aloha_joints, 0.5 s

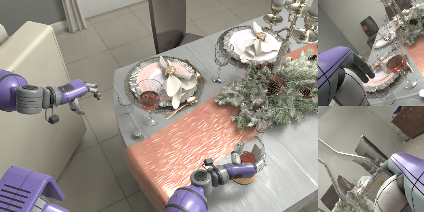R joints 34 64 -3 72 141 36 16, 549 -713 894, 98 -21 -2, -21 -98 3, 55, tips 17 10 123, 19 81 124, 4 78 125, -13 80 122. L joints 127 10 -78 113 43 -85 74, 498 -149 1009, 30 -15 -94, -84 43 -34, 56, tips 15 -11 124, 23 -82 125, 6 -82 126, -10 -40 66. Torso joints 312. Camera -66 -569 1785, 61 19 -77, 28 -96 -1
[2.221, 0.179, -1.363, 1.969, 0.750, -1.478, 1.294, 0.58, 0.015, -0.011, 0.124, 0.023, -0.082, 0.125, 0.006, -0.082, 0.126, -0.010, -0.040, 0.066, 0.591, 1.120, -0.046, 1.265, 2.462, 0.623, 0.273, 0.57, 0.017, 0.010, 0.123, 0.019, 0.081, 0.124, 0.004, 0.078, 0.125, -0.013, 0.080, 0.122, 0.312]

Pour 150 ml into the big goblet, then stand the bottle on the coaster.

[2.221, 0.179, -1.363, 1.969, 0.750, -1.478, 1.294, 0.58, 0.015, -0.011, 0.124, 0.023, -0.082, 0.125, 0.006, -0.082, 0.125, -0.010, -0.040, 0.065, 0.585, 1.122, -0.044, 1.270, 2.465, 0.626, 0.273, 0.83, 0.016, -0.004, 0.124, 0.021, 0.096, 0.125, 0.004, 0.094, 0.125, -0.013, 0.094, 0.122, 0.312]
